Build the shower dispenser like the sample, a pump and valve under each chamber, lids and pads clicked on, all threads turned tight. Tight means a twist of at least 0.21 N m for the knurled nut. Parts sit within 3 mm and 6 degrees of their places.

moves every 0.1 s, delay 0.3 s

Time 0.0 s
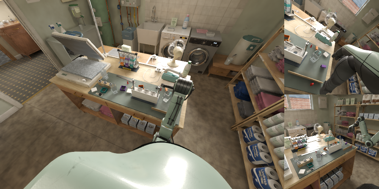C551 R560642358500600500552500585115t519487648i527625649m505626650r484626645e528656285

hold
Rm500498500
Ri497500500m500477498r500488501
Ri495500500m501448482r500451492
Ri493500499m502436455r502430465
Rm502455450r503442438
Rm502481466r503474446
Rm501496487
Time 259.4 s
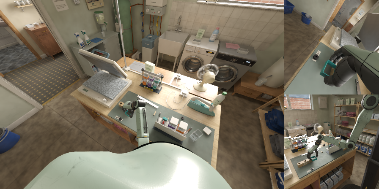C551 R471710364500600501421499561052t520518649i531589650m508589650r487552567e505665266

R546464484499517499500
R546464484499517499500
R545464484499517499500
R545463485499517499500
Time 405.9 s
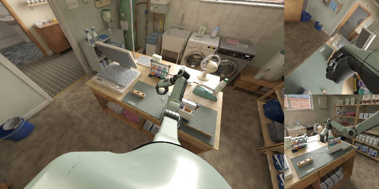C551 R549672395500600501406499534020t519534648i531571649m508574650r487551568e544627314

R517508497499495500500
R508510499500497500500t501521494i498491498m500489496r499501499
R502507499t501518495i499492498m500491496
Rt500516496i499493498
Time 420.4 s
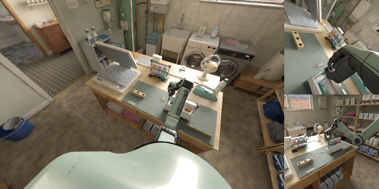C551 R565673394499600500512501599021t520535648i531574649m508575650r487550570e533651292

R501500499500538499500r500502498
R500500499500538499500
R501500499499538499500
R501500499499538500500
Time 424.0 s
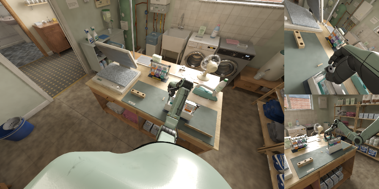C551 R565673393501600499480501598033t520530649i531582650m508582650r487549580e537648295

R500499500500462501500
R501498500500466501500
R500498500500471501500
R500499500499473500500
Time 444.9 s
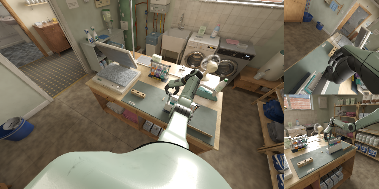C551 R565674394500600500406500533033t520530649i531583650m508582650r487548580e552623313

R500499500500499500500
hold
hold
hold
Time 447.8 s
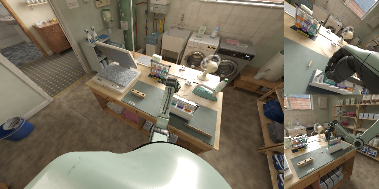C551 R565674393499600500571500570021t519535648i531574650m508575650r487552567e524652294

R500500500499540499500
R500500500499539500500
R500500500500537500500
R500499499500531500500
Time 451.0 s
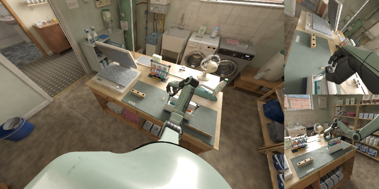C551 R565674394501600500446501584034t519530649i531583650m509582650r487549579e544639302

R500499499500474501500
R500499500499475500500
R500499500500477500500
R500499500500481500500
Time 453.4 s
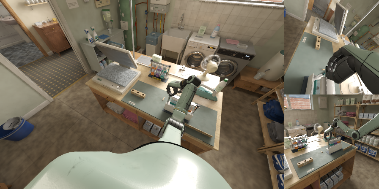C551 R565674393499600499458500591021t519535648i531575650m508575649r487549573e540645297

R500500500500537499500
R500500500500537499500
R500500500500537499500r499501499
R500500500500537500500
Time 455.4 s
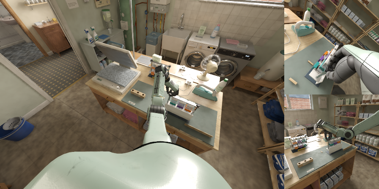C551 R565674393500600501591500460021t519535648i531575650m508575649r486551568e521631318

hold
R500499500500499500500t501511497i499493498m500496498
R500498500500498500500t500503500i500498500m500499500
R500497500500497500500t500499500i500501500m500501500
R500497500500494500500
R500498500500483500500i500501500m500501500
R499499500500470500500t500499500i500501500
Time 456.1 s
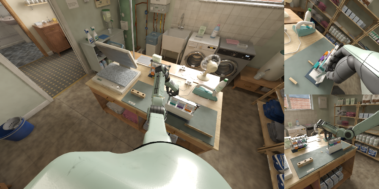C551 R565674393500600501592500462023t519534649i531575651m508576650r486551568e521632317

R499500499500463500500t500496500i500504500m500504500
R500500499500461500500i500504499m500504499
R500501500500460500500t500498500m500504500r500499501
R500501500500460500500i500503500r500498506
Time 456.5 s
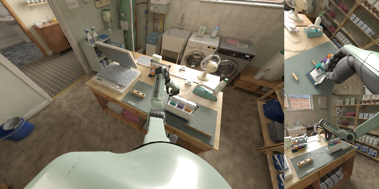C551 R565673394500600500599500486025t519533648i531577651m508577650r486551568e520638312

R500501500500461500500r501497508
R501500500501462501500r501498508
R501500500501462501500r500500506
R500501500501462501500t501500500
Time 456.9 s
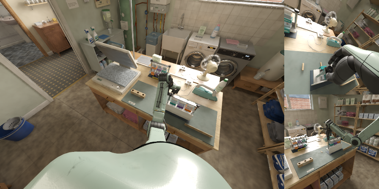C551 R565673394500600499589500545033t519530648i531581650m508582650r486550570e522649299

R500501500500462501500r500500502
R500500500500463501500
R500500500500463501500
R500500500500463501500
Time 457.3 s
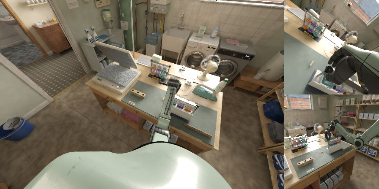C551 R565673394500600500543500590033t519530648i531582650m508582650r486549579e529652292

R500500500500462501500
R501500500500461501500
R501501500499461501500
R500500500499461501500
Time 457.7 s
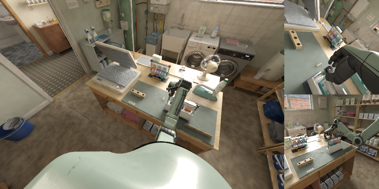C551 R565673394501600500495500600033t520530648i531582650m508582650r487548580e535649293

R499499500499462502500
R500499500499466501500
R500499500500471501500
R500500499500473501500
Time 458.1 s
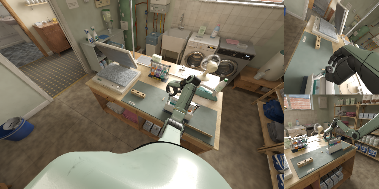C551 R565673394501600500439501580033t520530648i531582650m508582650r487548580e544639302

R500500499500474500500
R500499500500477500500
R500499501500482500500
R500499500500490500500
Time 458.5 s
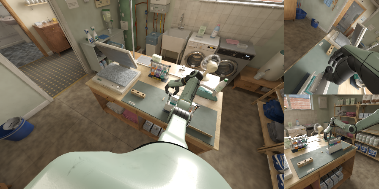C551 R565674394500600500408500538033t520530648i531582650m508582650r487548580e552621314

hold
hold
hold
R500502500t500502500i500496500m500497500
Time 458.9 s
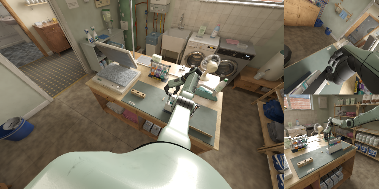C551 R565673393500600500401500517033t520530648i531582650m508582650r487548580e553613319

R500503500499502500500t500504500i500495500m500495500
R500501500500503500500i500494500m500495500
R500500500500505499500t500499500i500494500m500495500
R500500500500512500500i500494500m500495500
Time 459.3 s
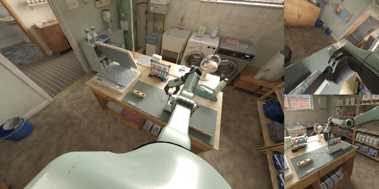C551 R565674394500600500402500517030t520531648i531580650m508580650r487548580e553613319

R500500500500519500500t500501500i500499500m500499500
R500500500500523500500t501512498i499495498m500496498r500500498
R501500500500524500500t502523494i498490496m499491495r500500496
R501501500500528500500t503530490i497486495m499487494
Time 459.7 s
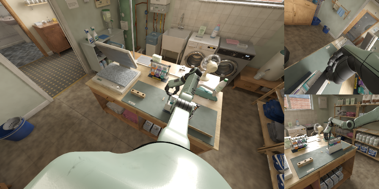C551 R565674394500600500404500527025t520531648i531575650m508575650r487548580e552618316

R500500500501532500500r500500496
R500500500501535500500i497485495m500486495r500500497
R500500500500537500500r500500497
R500500500500538500500m499486494r500501497
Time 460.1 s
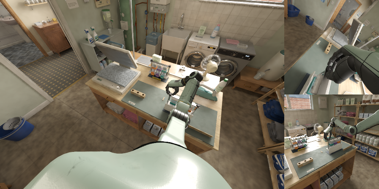C551 R565674394500600499421501561020t519535648i531574650m508574649r487548576e548632307

R500501500500538500500r500501497
R500501500500538500500
R500501500500537499500r500501497
R500501500500537499500
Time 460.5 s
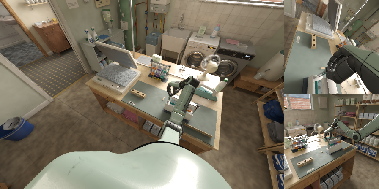C551 R565674393499600499472500596020t519535648i530574650m508574650r487549572e538647295

R500500500500537500500
R500500500500537500500i498484494r500502499
R500501500500537499500
R500501500500537499500
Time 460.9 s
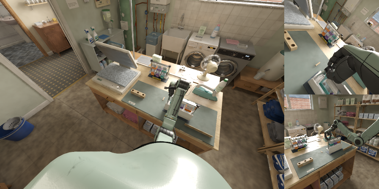C551 R565674394499600500529500596020t519535648i530574650m507574649r487550568e529652292

R500500500500538500500
R500500500499539500500
R500500500499539500500
R500500500499540499500
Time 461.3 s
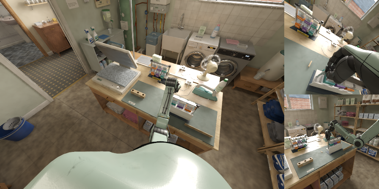C551 R565674394499600501571500570019t519535648i531573650m507574649r487552568e524652294

R500500499499540499500
R500500499500538500500
R500500499500537500500
R499500499499532500500
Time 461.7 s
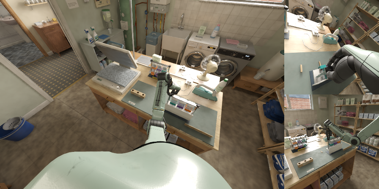C551 R565674394500600500599500510019t519535648i531573650m507574649r487552568e520642307

R499500499499518500500
hold
hold
R500500499500498500500t503525492i497486495m500488495
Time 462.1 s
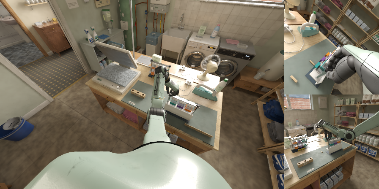C551 R565674393500600500592500461019t519535648i531573650m507574649r487552568e521631318

R500500499500497500500t501512497i499494498m500494498
R499498499500497500500t499500500i501500500m499500500
R499497500500494500500t500499500i500501500m500501500
R500498500500482500500
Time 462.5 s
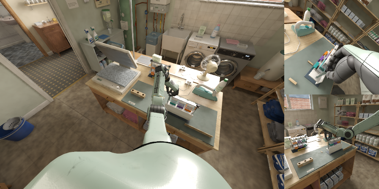C551 R565674393500600500592500460019t519535648i531573650m507574649r487552568e521631318

R500499500501469500500t500499500i499500500m500501500
R500499499501463500500t499498500i500501500m500502500
R500499500500460500500t499495500i500505500m500506500r500499502
R500501500500459500500t500496500i500507499m501506500r500498506
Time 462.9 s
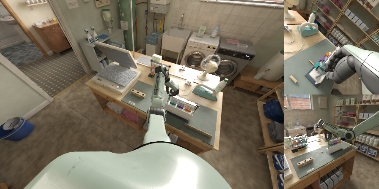C551 R565673393500600500596500473023t519534648i531576650m507576650r487552568e520635315

R500501500500459500500t500498500i499505499r500499506
R500500500501460500500t501501500i499502500r500499507
R501500500501461501500r500499506
R501500500500462501500r500498505
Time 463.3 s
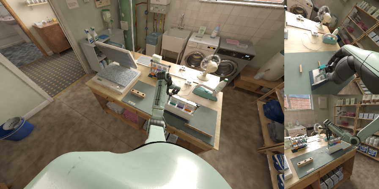C551 R565673393500600499592500539034t519529648i531582650m508582650r487550572e522649299

R501500500501462501500
R500500501501463501500
R500500500501467501500
R501500500501480501500
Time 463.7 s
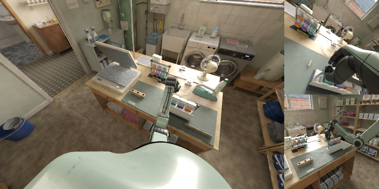C551 R565673394500600499554501584033t519530648i530583650m508582650r487549579e527652292

hold
hold
hold
hold
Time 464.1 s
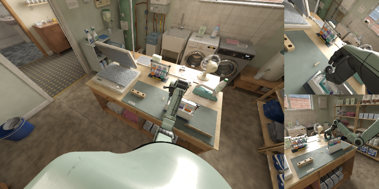C551 R565673394500600500519500598033t520530648i530583650m508582650r487548579e531651292

R500501500500501500500t500501500i500498500m500497500
R500502500499502500500t500504500i500495500m500495500
R500502500499503500500m500495500
R500501500500506500500i500495500m500494500
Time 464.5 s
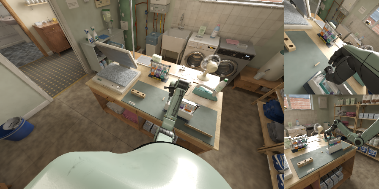C551 R565673394500600500519500598033t520530648i530582650m508582650r487548579e532651292

R499500500500517500500t500498500i500495500m500495500
R500500500500528500500i500495500m500498500
R500500500500534500500t501505499i500498499m500497498
R500500499500533499500t502518496i499493497m500492496r500501497
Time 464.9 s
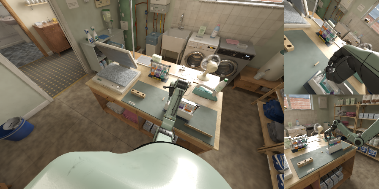C551 R565674394500600500524500597025t520533648i530577650m508577650r487548579e531652292

R500500499500520499500t503528492i498488496m499486494r500500496
R500499499500507499500t503529490i498487495m499485493
Rt502526492i498487496m499485494r500500497
Rt502525492r500500497
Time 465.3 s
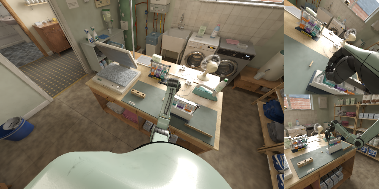C551 R565674394499600500565500576022t520534648i531574650m508575650r487549579e525652293

R500499500500503500500t503528490i498486495m499484493r500500497
R500500500500516500500r500501497
R500500500500526500500r500501497
R500499500500520500500r500501497
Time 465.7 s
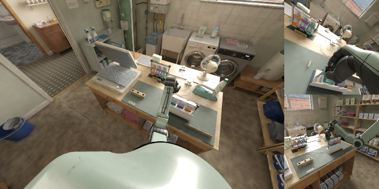C551 R565674393500600500570500572020t520535648i531574650m508575650r487549573e524652294

hold
Rr500501498
hold
R501499499500503499500
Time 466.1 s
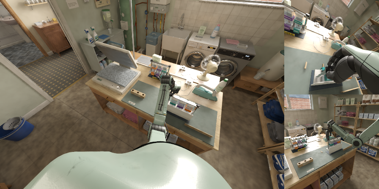C551 R565674393499600500586500550020t519535648i531573649m507575650r487550570e522650297

R500500500500516500500r500501499
R500500500500527500500
R500499499500520499500
hold
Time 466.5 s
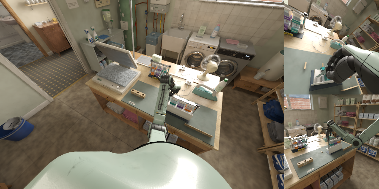C551 R565674394500600500589500546020t519535648i532573649m507575650r487551568e521649299

hold
hold
R501500499500499500500t503514496i498493498m500491497
R501499499500498500500t499500500i500499500m500500501
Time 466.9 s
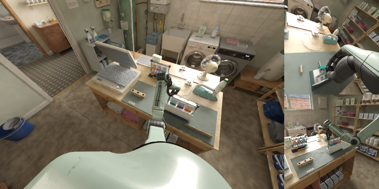C551 R565674393500600501597500525020t517536648i532573649m507576650r486551567e520646302

R501498499500498500500t500499500i500501500m500501500
R500497499500495500500
R500498499500482500500i500501499m500501499
R500499499500470500500t500500499i500501500
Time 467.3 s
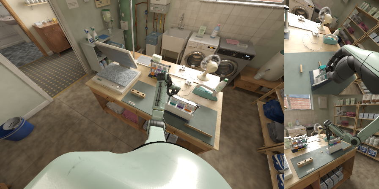C551 R565674394500600500596500527023t517534648i532574650m507576651r486551567e521647302

R500500499500471500500t500496500i500505500m500505500r500500501
R500501500500477500500t501495501i499506501m500505500r500498506
R500502501500480501500t502497501i499506501r500497508
R500502501500482501500i499503500r500497508
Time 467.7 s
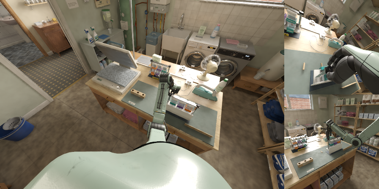C551 R565673394500600500584500555025t517533648i532576649m507578650r486551567e523651296

R501500500501489500500t501501500m501500500r500499506
Rr500500504
R500500499
hold
